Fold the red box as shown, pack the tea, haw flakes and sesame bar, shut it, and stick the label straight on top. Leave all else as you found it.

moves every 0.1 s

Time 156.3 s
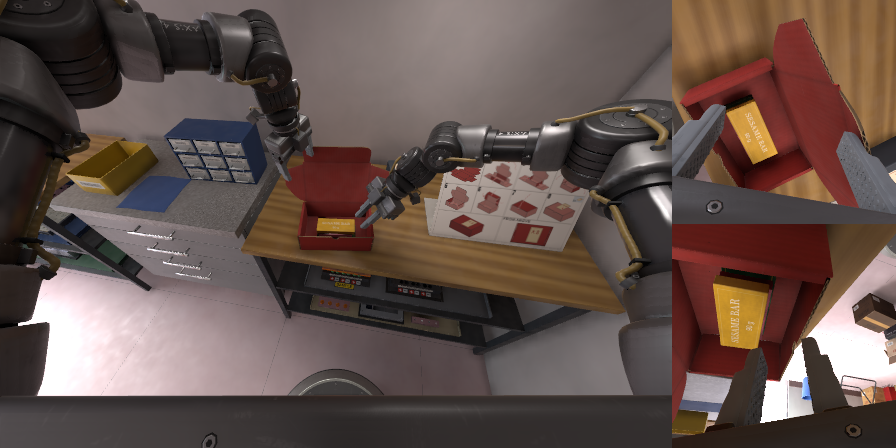C550 R519621359445583493539518410030e602540324 L474591382509597524559476577091e427509321 E500550

R519482516514471500500 L485499509505531502495
R518483516514471500500 L485499509505531503500
R518484516514471500500 L486500509505531503495e486495495
R517485516514471500500 L487500508505531503500
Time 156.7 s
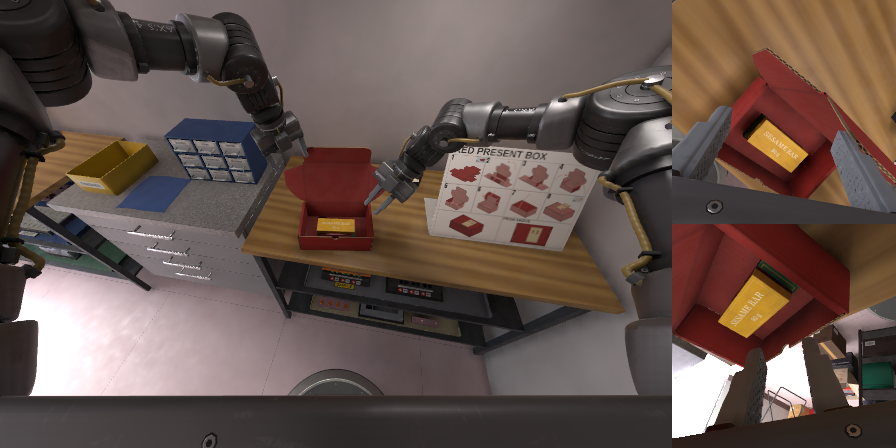C550 R526615365448585488567532434030e599531324 L469591386515596525584474547081e421508320 E500550

R516485515514471500503 L488500506505531502495
R515485515514471500500 L487500506505532502500e484507500
R513486515514471500503e483486502 L488501505505531502496e485510501
R512487515514471500500e483491503 L489502505504531503500e489508501
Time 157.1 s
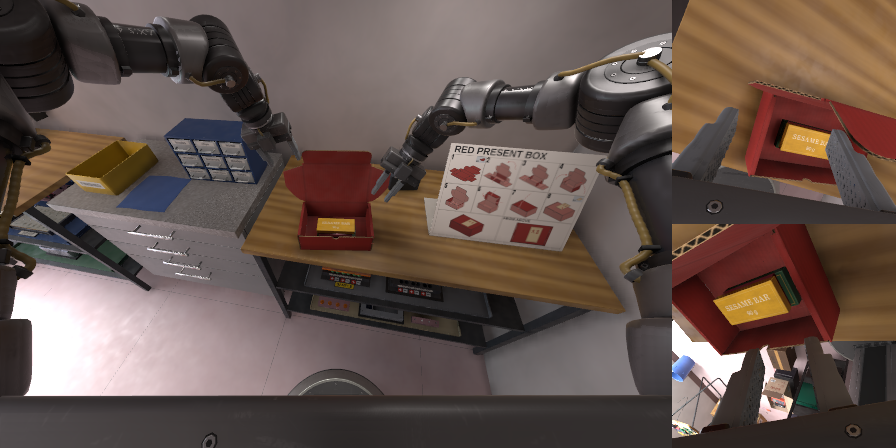C550 R532609371453587485587542473034e593524325 L464591388522595523597476506072e415509320 E500550

R512487515514471500500e483493503 L490502504505531503495e492507502
R512488514514471500500e482494503 L491502503505532503500e494506501
R511488514514471500503e482495503 L491502502505532502495e496506501
R508488513514471500500e482495503 L491501502504532502500e498506502
